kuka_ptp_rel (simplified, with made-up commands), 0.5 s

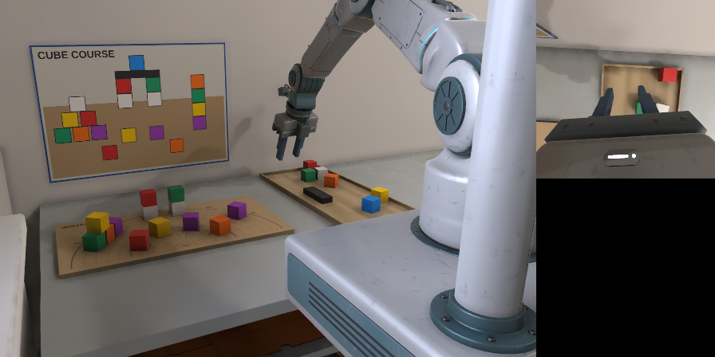R joints 17 61 13 66 -9 33 -14, 788 -115 78, 38 2 -93, 13 -99 3, 44. Torso joints 536. Base. Camera -318 469 382, 87 -41 -29, -43 -90 -1

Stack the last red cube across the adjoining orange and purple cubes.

PTP_REL {A1 4.15, A2 9.30, A3 0.15, A4 -17.13, A5 2.27, A6 4.34, A7 -0.78}
